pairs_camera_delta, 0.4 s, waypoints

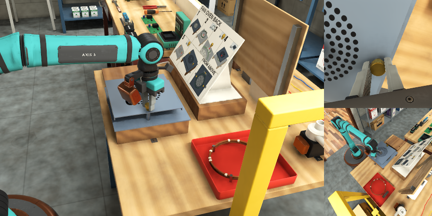R -49 -10 1142, -3 81 59, 71 43 -56, 24. Camera 1649, 3 -81 -59

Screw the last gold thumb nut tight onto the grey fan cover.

position x=+0 y=+0 z=+0 rotation rx=+0.0 ry=+0.4 rz=+0.3 grip=+15
